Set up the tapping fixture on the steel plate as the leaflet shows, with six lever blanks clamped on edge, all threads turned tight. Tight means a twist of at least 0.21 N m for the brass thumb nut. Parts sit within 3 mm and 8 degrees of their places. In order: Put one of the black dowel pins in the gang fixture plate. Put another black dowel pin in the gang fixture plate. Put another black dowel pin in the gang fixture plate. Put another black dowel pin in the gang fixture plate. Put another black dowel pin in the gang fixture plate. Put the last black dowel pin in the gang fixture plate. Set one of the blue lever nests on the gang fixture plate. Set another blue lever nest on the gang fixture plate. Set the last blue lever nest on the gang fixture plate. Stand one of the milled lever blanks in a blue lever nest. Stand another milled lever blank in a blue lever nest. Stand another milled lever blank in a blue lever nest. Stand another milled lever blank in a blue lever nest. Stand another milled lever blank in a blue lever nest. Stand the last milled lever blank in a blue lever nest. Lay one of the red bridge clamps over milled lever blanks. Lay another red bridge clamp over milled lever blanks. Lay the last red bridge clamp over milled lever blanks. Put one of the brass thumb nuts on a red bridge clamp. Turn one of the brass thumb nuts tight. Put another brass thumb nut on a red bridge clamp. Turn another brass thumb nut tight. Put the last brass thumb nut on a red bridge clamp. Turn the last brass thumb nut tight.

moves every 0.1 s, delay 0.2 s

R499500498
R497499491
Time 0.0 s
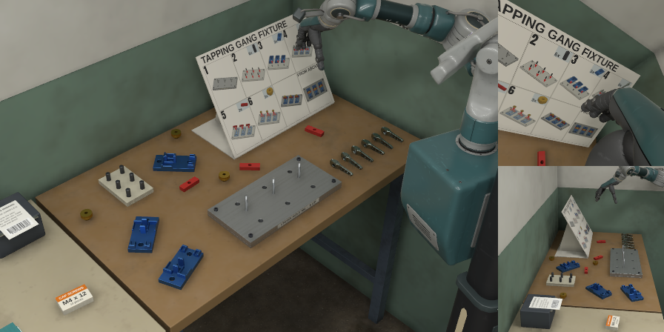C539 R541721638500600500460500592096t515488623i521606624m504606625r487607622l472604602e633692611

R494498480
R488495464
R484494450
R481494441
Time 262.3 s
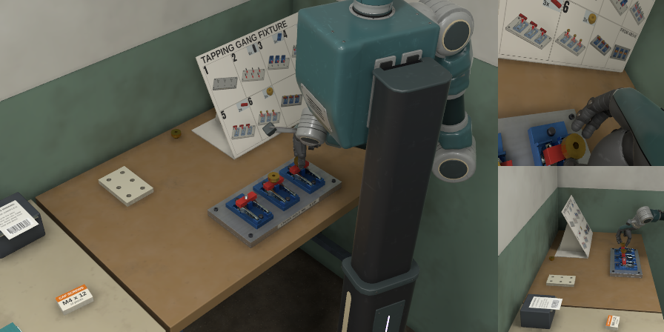C539 R535772593500600506491494599032t515523623i524570625m506571625r490542556l478542551e619732550

R500499497499438500500
R500499498499442500500t500499500i500501500m500501500r500499502l500499504
R500499499499446500500t500499500r500499506
R500499499500452500500l500500503
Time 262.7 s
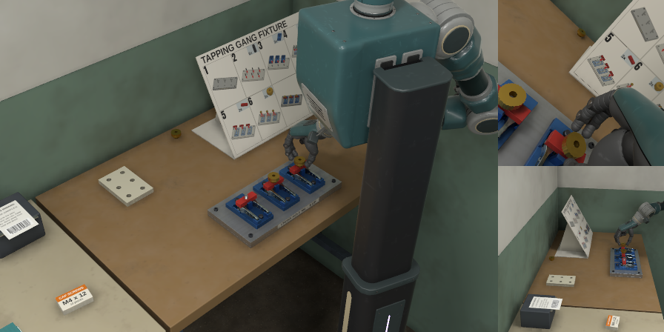C539 R535772593496600504419495559032t515524624i524570625m506571625r490542557l478542551e639716574

R500499500500457501500t500499500i500501500m501501500l501499504
R501499499499461500500r500500502
R501499501500463500500r500500502l501499503
R501500501500463500500r500500502
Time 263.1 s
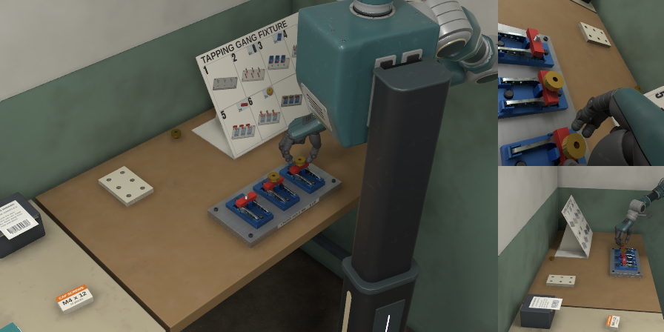C539 R535772593495600501400495494034t515523624i524571625m506572625r490541562l478541556e639698598

R500500500500463500500r500500502l500500501
R499499499500462500500
R498499499500454499500
R498500499500445499500r500500501
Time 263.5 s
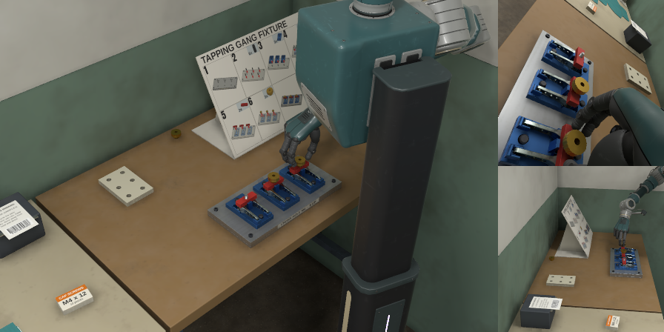C539 R535772594496600498416496445035t515522624i524572625m507572625r490541565l479540559e629688611

R497500499500440499500l500499501e444503516
R497500499500440499500
R498500499501440499500e439497510
R499501498501440499500
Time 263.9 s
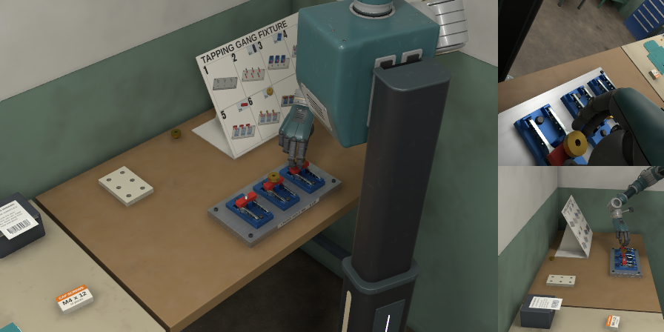C539 R535772594498600495473495404035t515522624i524572625m507572625r490540566l479539559e611690617

R499501498501439499500e443493503
R499501498501439499500
R499500498502440499500
R500500497502441499500t500502500i499498500m500497500e459490496
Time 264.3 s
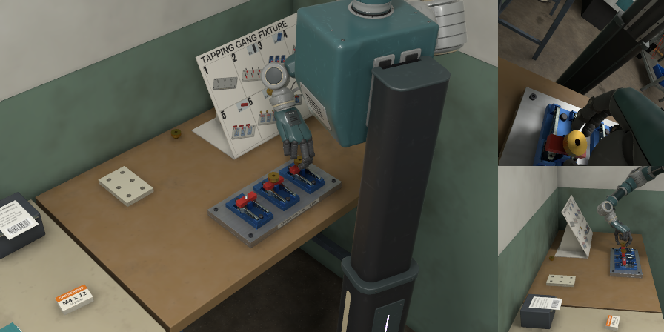C539 R534772593502600495554495416035t515522624i524572625m507572625r490540566l478539560e588688620

R500500497501446500500t500504500i499496500m500495500
R500501498501455500500
R500501499501474500500t500503500i500501500m500495500
R499500499t500503500m499500500
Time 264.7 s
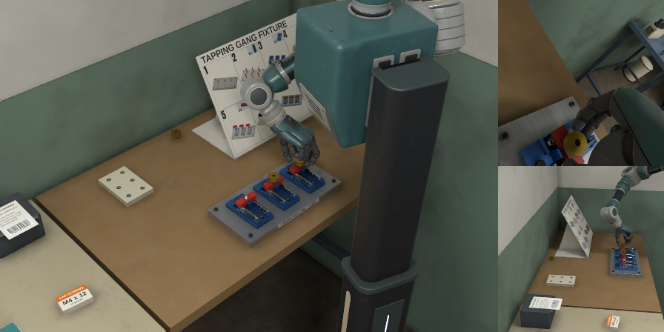C539 R534772593505600499598495482031t515524624i524570625m507570625r490540566l478539560e572684619

Rm500501500
Rt500503501
R500500499500504500500t501502500i500499500m500496499r500500499l500501499
R500500500500519500500t501506498i500496499m500494498r500500497l501500497
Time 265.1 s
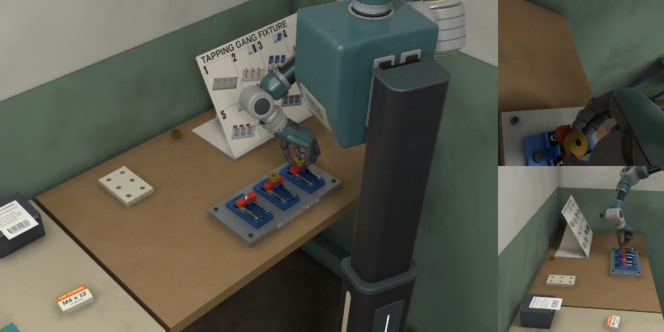C539 R534772593505600500600495504027t515527624i524571625m506568625r490540566l478539560e568683618

R500500501500536500500l501501497e517506502
R500500502500550500500t501506498m500494499r500500497
R500499501500557500500t501508498i499497500r500500497l501500497
R500499501499560500500t501509498i499496500m500492498l500500498e543508504
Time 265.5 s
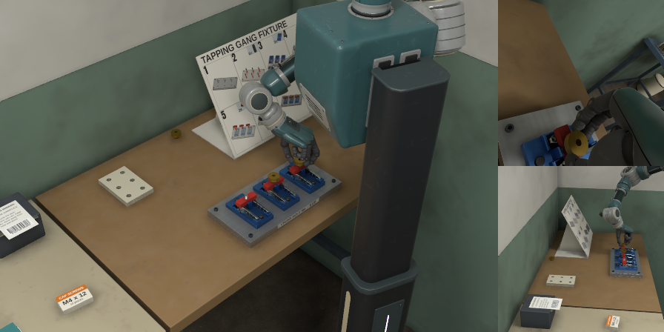C539 R534772593505600499598495480024t515529624i524569624m506567625r490540564l479539557e572685618

R501499501499561501500t502510497r500500497l500500498
R501499501500561501500t502512497i499495499m500491497r500500497l500500498
R501499501500561501500t502513496i499494498m499490496l500501498e559504496
R501499500500561501500t502514496i499493498r500501497l500501498
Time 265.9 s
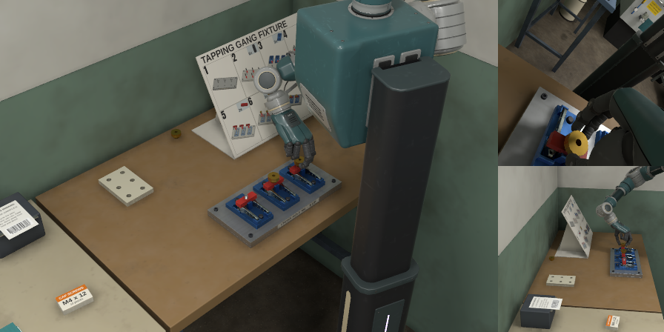C539 R534772594503600496553495415023t515530623i523569625m506567626r490540561l479540555e588688620

R501499500500561501500l500501498
R501498500500561501500e559497485
R501498499500559501500r499501499l500501499
R500498499500554502500
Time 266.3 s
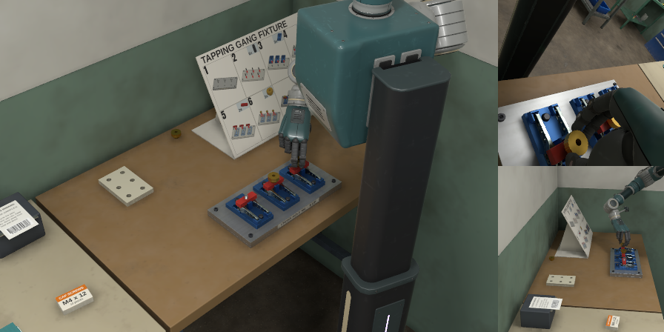C539 R535772594499600495472495404022t515531623i523568625m506567625r491541557l479541552e612690617

R500498498500548502500e542510473
R499497498500544502500t500513497r500502499e540526460
R499498498500543502500t499508498i500496499m500493498e535533453
R499498498500542501500
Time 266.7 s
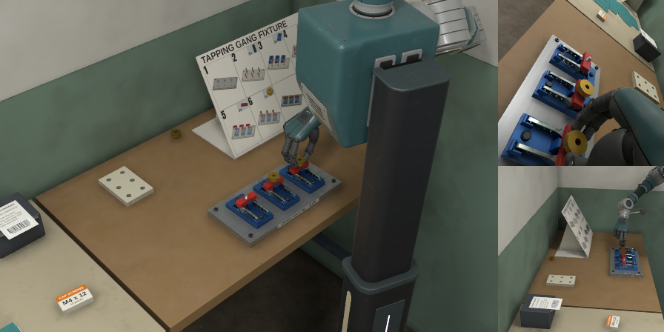C539 R535773594497600498414496450022t516530623i524569625m506566625r490542556l478542551e630690609

R499498498500543501500t500510497i499495499
R498498498500546501500i499496499
R498498498501550501500t501512497i499495499
R498499499501555500500t502514496m500492497
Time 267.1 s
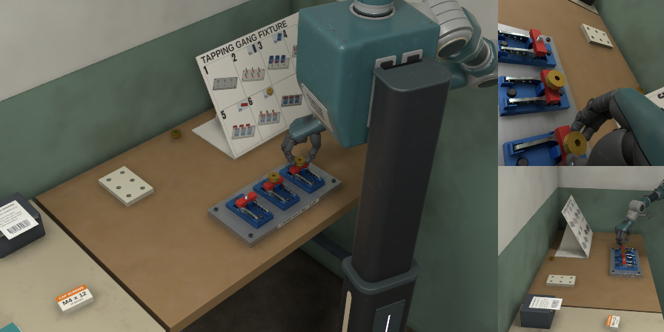C539 R535773593495600500400495507022t514529624i524568625m506566626r490543556l478542551e641703590

R497499499501559500500t502515496i499495499
R497499500501560500500t502516495i499493498m500490496
R497499500501561500500i499494499e443537431
R498499501501561500500
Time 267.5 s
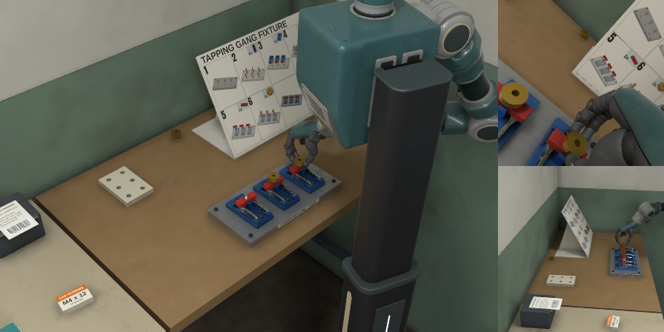C539 R535773593496600503432495573022t514529624i524567625m506566626r490543556l478542551e636722562

R497499501500561500500e426520451
R496500501500560500500t506517496m500494498
R494500501500559500500t506511498i499496499m500498499e425507484
R493500502500554500500t504502500i500499500m500502501e440504511
